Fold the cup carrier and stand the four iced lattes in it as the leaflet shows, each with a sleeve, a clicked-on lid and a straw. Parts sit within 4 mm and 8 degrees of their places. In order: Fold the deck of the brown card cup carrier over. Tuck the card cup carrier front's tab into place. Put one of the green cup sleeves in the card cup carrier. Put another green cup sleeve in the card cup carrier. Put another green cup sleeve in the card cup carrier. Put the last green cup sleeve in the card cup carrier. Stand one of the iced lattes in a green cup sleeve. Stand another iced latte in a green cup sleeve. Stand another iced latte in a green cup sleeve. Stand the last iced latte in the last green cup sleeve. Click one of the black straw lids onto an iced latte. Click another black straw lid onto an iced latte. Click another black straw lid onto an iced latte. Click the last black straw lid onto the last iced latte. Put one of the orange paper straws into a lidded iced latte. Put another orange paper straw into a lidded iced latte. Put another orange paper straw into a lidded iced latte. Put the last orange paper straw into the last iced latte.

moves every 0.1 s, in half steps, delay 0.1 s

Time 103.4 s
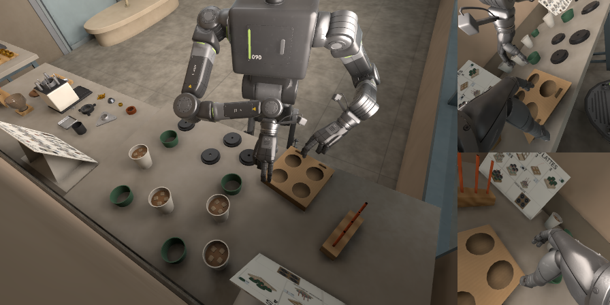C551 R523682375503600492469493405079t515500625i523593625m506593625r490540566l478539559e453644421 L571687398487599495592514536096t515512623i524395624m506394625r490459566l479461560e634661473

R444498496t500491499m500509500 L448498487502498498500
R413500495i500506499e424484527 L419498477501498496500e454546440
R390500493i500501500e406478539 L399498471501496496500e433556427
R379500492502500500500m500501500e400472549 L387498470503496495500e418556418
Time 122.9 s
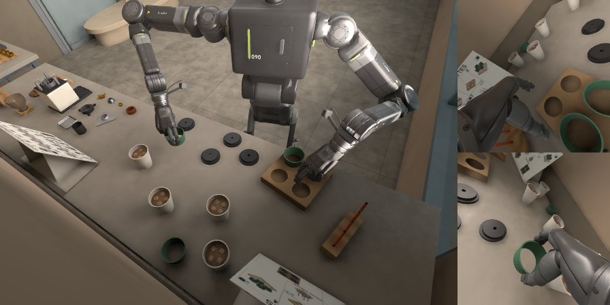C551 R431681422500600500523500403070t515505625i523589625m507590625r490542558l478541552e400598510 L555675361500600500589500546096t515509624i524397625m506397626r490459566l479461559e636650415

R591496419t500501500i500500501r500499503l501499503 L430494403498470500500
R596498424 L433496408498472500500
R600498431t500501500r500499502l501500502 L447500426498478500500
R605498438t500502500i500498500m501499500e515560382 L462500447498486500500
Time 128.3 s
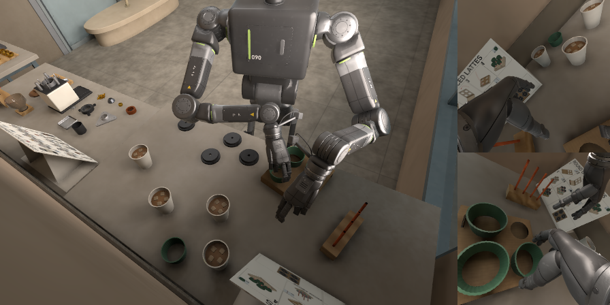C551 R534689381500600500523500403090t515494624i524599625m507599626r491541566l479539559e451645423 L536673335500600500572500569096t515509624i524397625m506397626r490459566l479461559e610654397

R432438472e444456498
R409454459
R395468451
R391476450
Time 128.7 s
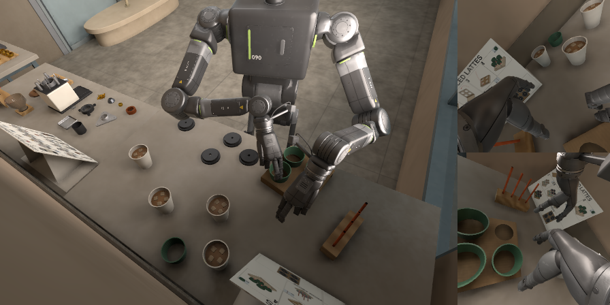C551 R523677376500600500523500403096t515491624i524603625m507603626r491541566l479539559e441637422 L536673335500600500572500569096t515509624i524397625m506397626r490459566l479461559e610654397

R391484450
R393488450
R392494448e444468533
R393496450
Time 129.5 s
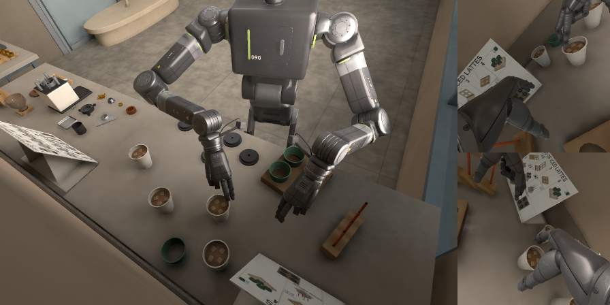C551 R482673356500600500523500403096t515491624i524603625m507603626r491541566l479539559e419627435 L535673335500600500572500569096t515509624i524397625m506397626r490459566l479461559e610654397

R475496489
hold
hold
hold
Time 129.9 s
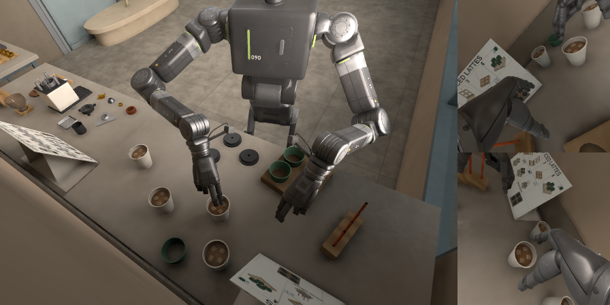C551 R475673353500600500523500403096t515491624i524603625m507603626r491541566l479539559e417626436 L536673335500600500572500569096t515509624i524397625m506397626r490459566l479461559e610654397

hold
hold
R503500503
hold
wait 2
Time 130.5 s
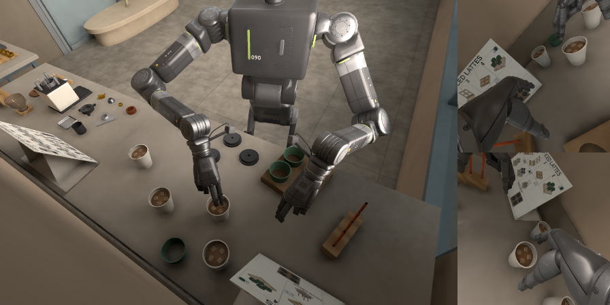C551 R476673353500600500523500403096t515491624i524603625m507603626r491541566l479539559e417626436 L536673335500600500572500569096t515509624i524397625m506397626r490459566l479461559e610654397

B502500500
R500498502 B511503500
B524507500
B536510500
B541510500
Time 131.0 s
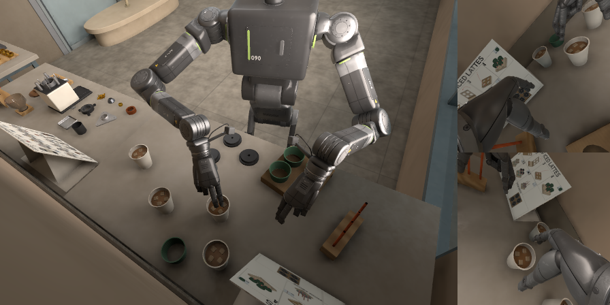C551 R475673350500600499523499403096t515491624i524603625m507603626r491541566l479539559e417626431 L535672332500600499572501569096t515509624i524397625m506397626r490459566l479461559e609654392

B538509500
B527507500
hold
hold
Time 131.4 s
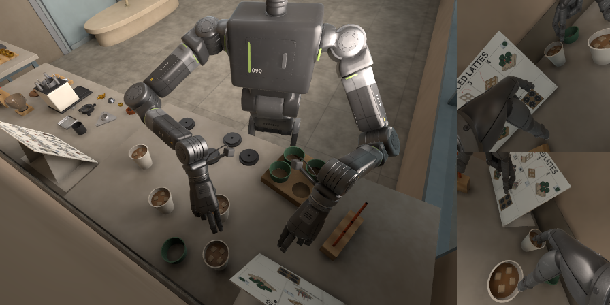C551 R475675330500600501523501403096t515491624i524603625m507603626r491541566l479539559e417626416 L534675312500600501572500569096t515509624i524397625m506397626r490459566l479461559e609654377

hold
L499496504500500500500
hold
hold
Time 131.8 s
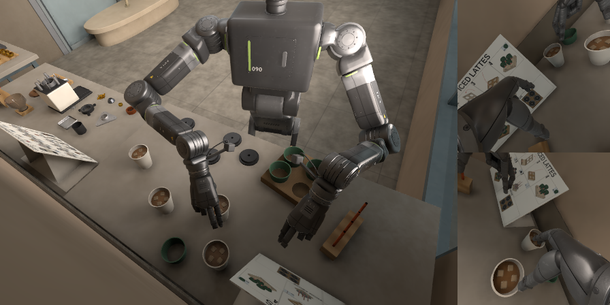C551 R475673335500600499523499403096t515491624i524603625m507603626r491541566l479539559e416626416 L535672317500600499572501569096t515509624i524397625m506397626r490459566l479461559e609654377

hold
hold
hold
hold
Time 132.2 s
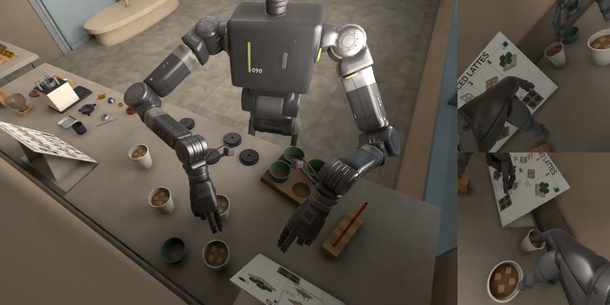C551 R475674332500600500523500403096t515491624i524603625m507603626r491541566l479539559e417626416 L535674314500600500572500569096t515509624i524397625m506397626r490459566l479461559e609654377

R500498502
R495500497
R479498488
R456498477
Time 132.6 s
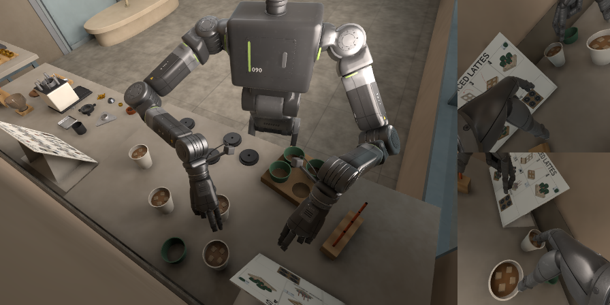C551 R475673332500600500523500403096t515491624i524603625m507603626r491541566l479539559e417626416 L535673315500600500572500569096t515509624i524397625m506397626r490459566l479461559e609654377

R433500466
R417506457
R407510451
R407516451
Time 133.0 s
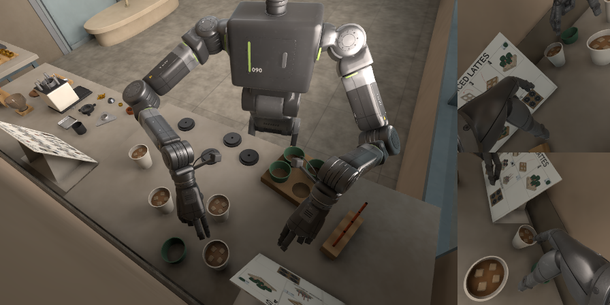C551 R463674326500600500523500403096t515491624i524603625m507603626r491541566l479539559e416625417 L535673315500600500572500569096t515509624i524397625m506397626r490459566l479461559e609654377

R412526452
R414538455
R431552464
R445562471
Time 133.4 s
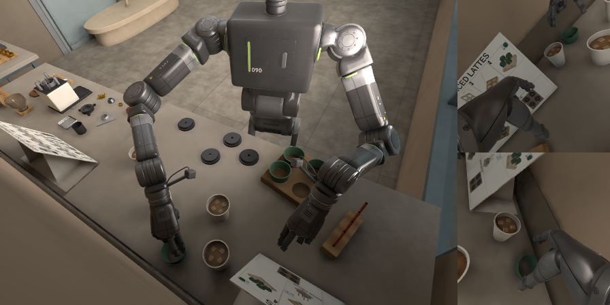C551 R446679316501600500523500403096t515491624i524603625m507603626r491541566l479539559e418625415 L535673315500600500572500569096t515509624i524397625m506397626r490459566l479461559e609654377

R470558484
R486544493
R498522500500500502500
hold
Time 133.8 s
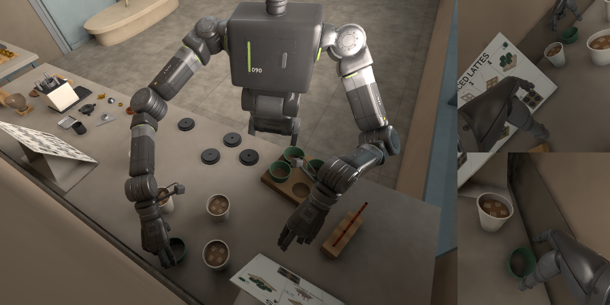C551 R438691312501600500523500403096t515491624i524603625m507603626r491541566l479539559e422629412 L535673314500600500572500569096t515509624i524397625m506397626r490459566l479461559e609654377

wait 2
R500498502
hold
R500498500
R500496500
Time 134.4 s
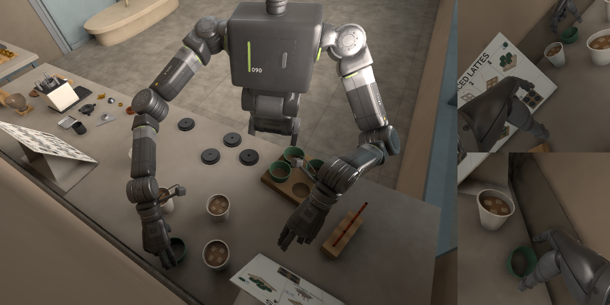C551 R438692312500600500523500403096t515491624i524603625m507603626r491541566l479539559e423630411 L535673315500600500572500569096t515509624i524397625m506397626r490459566l479461559e609654377

hold
hold
hold
R501524504
R501550506e514516499
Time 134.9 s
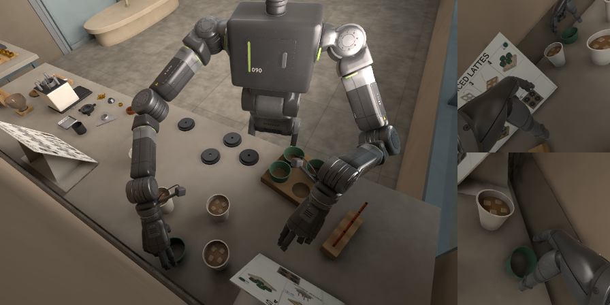C551 R438692312500600500523500403096t515491624i524603625m507603626r491541566l479539559e423630411 L535673315500600500572500569096t515509624i524397625m506397626r490459566l479461559e609654377

R503560505
R503546503498500500500
R502526502
hold
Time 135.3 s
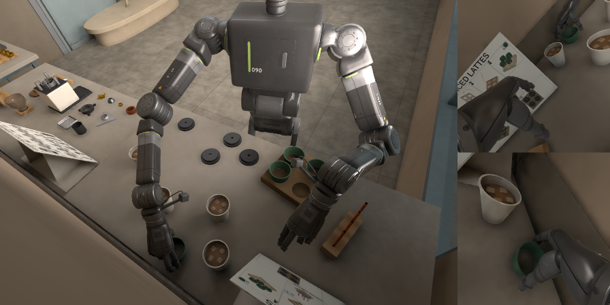C551 R438702312500600500523500403096t515491624i524603625m507603626r491541566l479539559e426633410 L535673314500600500572500569096t515509624i524397625m506397626r490459566l479461559e609654377

R500498502
Rt500504500i500498500m500498499
Rt500509500i500493500m500493499
Rt500512500i500489500m500489500
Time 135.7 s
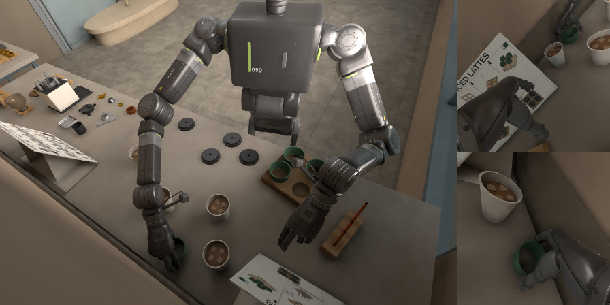C551 R438703312500600500523500403093t515493624i524601626m507602625r491541566l479539559e426634410 L535673315500600500572500569096t515509624i524397625m506397626r490459566l479461559e609654377

Rt500502500i500499500m500499500
Rt500507500i500497500m500496500r499500499l500500499
Rt499503500i500496500m500496500r499499500l500500501
Ri500496500m500495500
Rt500502500i500501500m500499500
